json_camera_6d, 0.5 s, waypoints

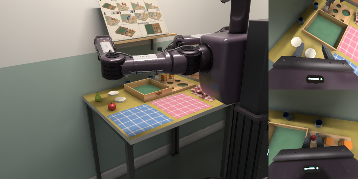R 157 -120 1552, -41 58 70, 69 -30 66, 19. L -80 -80 1312, 37 50 78, 86 13 -50, 64. Base. Camera 539, -6 -93 -35
{"right": {"position": [0.157, -0.120, 1.552], "rotation": [-0.591, -0.756, 0.282, 0.692, -0.296, 0.658], "gripper": 0.019}, "left": {"position": [-0.080, -0.080, 1.312], "rotation": [0.350, -0.855, 0.383, 0.858, 0.129, -0.496], "gripper": 0.064}, "base": [0.000, 0.000, 0.000]}

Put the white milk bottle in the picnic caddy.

{"right": {"position": [0.157, -0.118, 1.552], "rotation": [-0.597, -0.753, 0.276, 0.683, -0.297, 0.667], "gripper": 0.034}, "left": {"position": [-0.080, -0.080, 1.313], "rotation": [0.350, -0.855, 0.383, 0.858, 0.129, -0.497], "gripper": 0.064}, "base": [0.001, -0.001, 0.000]}
